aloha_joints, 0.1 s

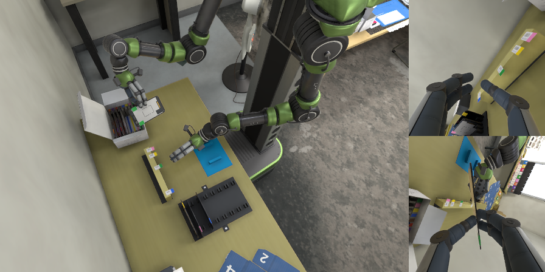R joints 7 17 106 24 -110 -104, 550 -115 1057, -6 85 -52, -40 46 79, 0, tips 0 -7 145, 12 7 147, -12 7 146. L joints -25 -18 104 -16 -38 50, 537 103 920, 99 9 -5, -1 -37 -93, 13, tips 0 15 145, 12 -15 146, -12 -15 147. Torso joints 682. Base. Camera 673 537 1963, -25 -38 -89, -84 55 0
[-0.444, -0.314, 1.823, -0.284, -0.659, 0.867, 0.10, 0.000, 0.015, 0.145, 0.012, -0.015, 0.146, -0.012, -0.015, 0.147, 0.115, 0.299, 1.843, 0.419, -1.922, -1.815, 0.00, 0.000, -0.007, 0.145, 0.012, 0.007, 0.147, -0.012, 0.007, 0.146, 0.682, 0.000, 0.000, 0.000]

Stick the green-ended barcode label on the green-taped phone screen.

[-0.493, -0.286, 1.727, -0.462, -0.659, 0.874, 0.10, 0.000, 0.015, 0.145, 0.012, -0.014, 0.146, -0.012, -0.015, 0.147, 0.098, 0.337, 1.833, 0.378, -1.925, -2.022, 0.00, 0.000, 0.006, 0.138, 0.012, -0.008, 0.140, -0.012, -0.007, 0.139, 0.682, 0.000, 0.000, 0.000]
